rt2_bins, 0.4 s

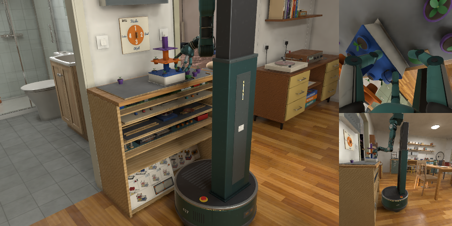R 402 -102 903, 15 39 -91, -89 -35 -29, 67, tips 0 -42 153, 36 21 153, -35 20 152. Base. Camera -976 1150 1307, 72 -59 -37, -65 -76 -4

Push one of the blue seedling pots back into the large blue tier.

0 128 131 128 128 128 128 137 128 128 128 128 128 128 127 128 128 128 128 128
